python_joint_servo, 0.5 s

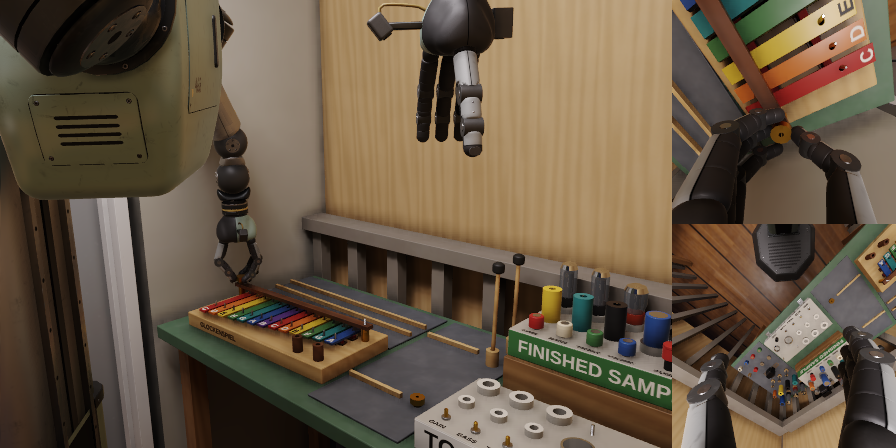R joints 132 18 -105 117 -70 35 99, 410 -32 466, 0 0 -100, 0 100 0, 126, tips 0 -75 145, 23 74 147, 0 74 147, -23 74 147. L joints 53 111 -122 97 -22 6 88, 69 665 84, 1 0 -100, -98 -22 -1, 19, tips 0 16 144, 23 -9 144, 0 -21 147, -23 -7 144. Torso joints 913. Base. Camera 251 -706 531, 3 97 -24, 100 -4 -3
right.servo_j([2.297, 0.320, -1.829, 2.037, -1.230, 0.605, 1.733])
right.gripper.move(0.126)
right.move_thumb(0.000, -0.075, 0.145)
right.move_index(0.023, 0.074, 0.147)
right.move_middle(0.000, 0.074, 0.147)
right.move_ring(-0.023, 0.074, 0.147)
left.servo_j([0.922, 1.939, -2.130, 1.688, -0.380, 0.113, 1.541])
left.gripper.move(0.019)
left.move_thumb(0.000, 0.016, 0.144)
left.move_index(0.023, -0.009, 0.144)
left.move_middle(0.000, -0.021, 0.147)
left.move_ring(-0.023, -0.007, 0.144)
torso.move(0.913)
base.move(0.000, 0.000, 0.000)

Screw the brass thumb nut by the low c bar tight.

right.servo_j([2.300, 0.324, -1.828, 2.039, -1.231, 0.608, 1.731])
left.servo_j([0.701, 1.901, -2.015, 1.703, -0.267, 0.126, 0.522])
left.gripper.move(0.004)
left.move_thumb(0.000, 0.007, 0.141)
left.move_index(0.023, -0.011, 0.145)
left.move_middle(0.000, -0.008, 0.143)
left.move_ring(-0.023, -0.009, 0.145)
torso.move(0.912)
